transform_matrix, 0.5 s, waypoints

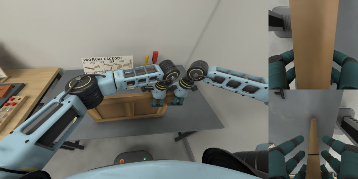R 381 -247 220, 1 20 -98, -100 0 -1, 36, tips 19 -26 131, 19 26 131, -19 26 131, -19 -26 131. L 381 -146 222, 0 10 -100, 100 -1 0, 36, tips 18 26 131, 19 -26 131, -19 -26 131, -19 26 131. Base. Camera 120 -8 668, 63 -7 -78, -10 -99 0
right matrix: 0.003 -1.000 0.013 0.381 -0.979 0.000 0.202 -0.247 -0.202 -0.014 -0.979 0.220; gripper: 0.036; thumb: 0.019 -0.026 0.131; index: 0.019 0.026 0.131; middle: -0.019 0.026 0.131; ring: -0.019 -0.026 0.131
left matrix: 0.006 1.000 0.000 0.381 0.995 -0.006 0.098 -0.146 0.098 0.000 -0.995 0.222; gripper: 0.036; thumb: 0.018 0.026 0.131; index: 0.019 -0.026 0.131; middle: -0.019 -0.026 0.131; ring: -0.019 0.026 0.131
base: 0.000 0.000 0.000

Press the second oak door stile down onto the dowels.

right matrix: 0.000 -1.000 0.000 0.382 -0.980 0.000 0.200 -0.247 -0.200 0.000 -0.980 0.201; index: 0.019 0.025 0.131; ring: -0.019 -0.025 0.131
left matrix: 0.007 1.000 0.001 0.383 0.992 -0.007 0.123 -0.144 0.123 0.000 -0.992 0.204; thumb: 0.018 0.025 0.131
